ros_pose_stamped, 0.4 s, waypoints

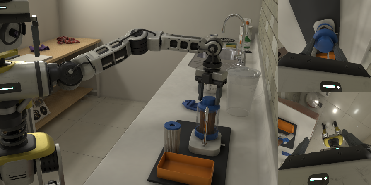R 337 53 477, 0 0 -100, 0 -100 0, 110. L 178 733 199, 0 0 -100, 88 48 0, 61. Base. Camera 1099 90 647, -87 33 -36, 36 93 0
right_pose: {position: {x: 0.3371, y: 0.0531, z: 0.4772}, orientation: {x: -1.000, y: 0.000, z: 0.000, w: 0.000}}
right_gripper: {position: 0.1100}
left_pose: {position: {x: 0.1785, y: 0.7327, z: 0.1994}, orientation: {x: 0.508, y: 0.861, z: 0.000, w: 0.001}}
left_gripper: {position: 0.0614}
base: {forward: 0.0000, left: 0.0000, turn_left: 0.000}

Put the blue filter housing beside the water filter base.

left_pose: {position: {x: 0.1787, y: 0.7327, z: 0.1990}, orientation: {x: 0.703, y: 0.711, z: 0.001, w: 0.001}}
